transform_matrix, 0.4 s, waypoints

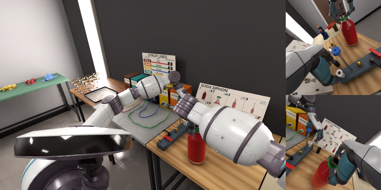R 688 -8 1064, 13 7 -99, 99 1 13, 27, tips 25 26 134, 25 90 135, 9 55 79. L 871 192 986, 0 0 -100, -1 100 0, 50, tips 22 -23 153, 30 -93 155, 6 -93 154. Base. Camera 117 -340 1577, 55 72 -43, 76 -65 -11
right matrix: -0.022 0.991 0.133 0.688 0.998 0.013 0.069 -0.008 0.067 0.134 -0.989 1.064; gripper: 0.027; thumb: 0.025 0.026 0.134; index: 0.025 0.090 0.135; middle: 0.009 0.055 0.079
left matrix: -1.000 -0.014 -0.001 0.871 -0.014 1.000 0.001 0.192 0.001 0.001 -1.000 0.986; gripper: 0.050; thumb: 0.022 -0.023 0.153; index: 0.030 -0.093 0.155; middle: 0.006 -0.093 0.154
base: 0.000 0.000 0.000

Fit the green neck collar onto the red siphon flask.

right matrix: -0.022 0.991 0.134 0.688 0.997 0.013 0.070 -0.008 0.067 0.135 -0.989 1.064; gripper: 0.028; thumb: 0.025 0.024 0.134; index: 0.025 0.091 0.135
left thumb: 0.022 -0.022 0.153; index: 0.030 -0.093 0.154
